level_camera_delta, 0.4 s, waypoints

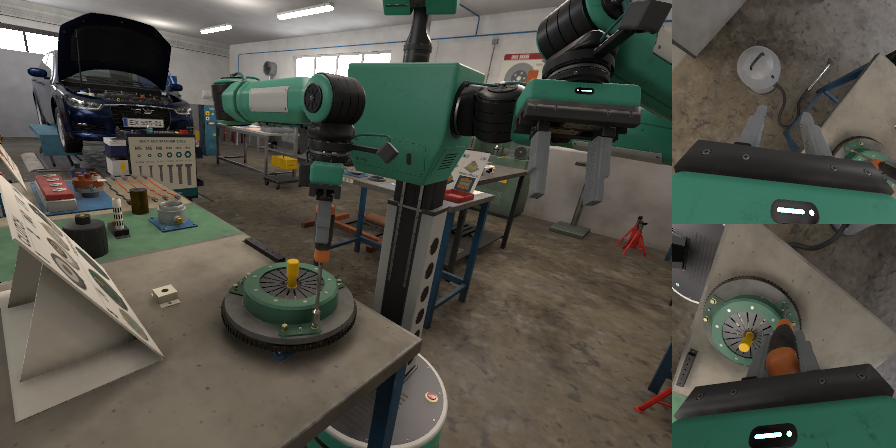R -4 197 525, 0 100 0, -3 0 -100, 29. L 262 62 362, -12 88 -46, -97 0 26, 45. Base. Camera 445, 3 33 94, 100 -9 0

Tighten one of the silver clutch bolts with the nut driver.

R499500498501403500471 L500500500 B500500500
